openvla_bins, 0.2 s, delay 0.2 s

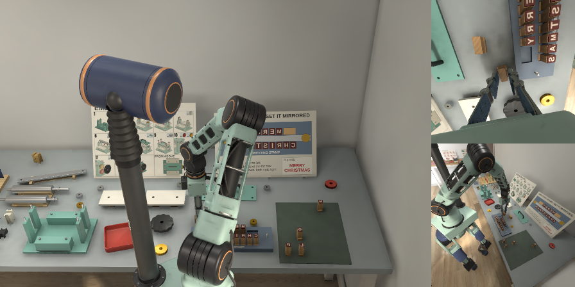R -57 248 1683, 4 82 57, 7 57 -82, 26. Base. Camera 2015, -4 -82 -58

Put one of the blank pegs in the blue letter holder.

128 128 128 128 128 128 48 128 128 128
